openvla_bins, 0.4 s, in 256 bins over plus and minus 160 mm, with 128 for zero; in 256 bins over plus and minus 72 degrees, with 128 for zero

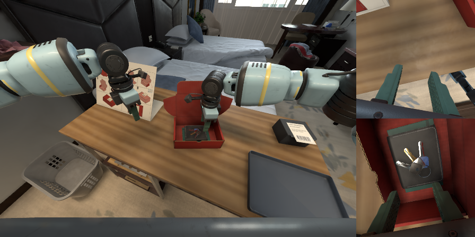R 122 26 548, 0 69 73, -2 -73 69, 50. L -177 -18 474, 1 69 73, 64 56 -53, 40. Base. Head 0 47. Camera 528, 0 -68 -73

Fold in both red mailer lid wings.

183 93 93 128 128 128 93 158 87 150 129 157 159 93 128 128 128 128 128
